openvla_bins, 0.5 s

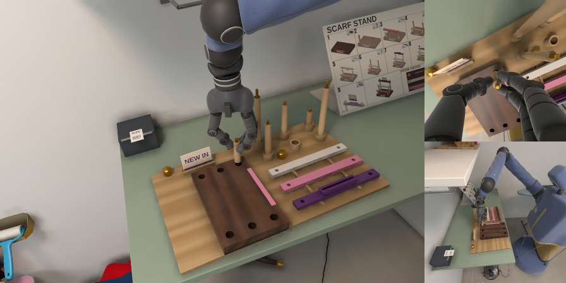R 61 3 774, 14 74 66, 98 -1 -20, 4, tips 0 -15 176, 15 12 178, -15 12 178. Base. Camera 607, -12 -78 -62

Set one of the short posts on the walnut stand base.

129 131 132 123 131 125 0 128 128 128 128 128 128 128 128 128 128 128 128
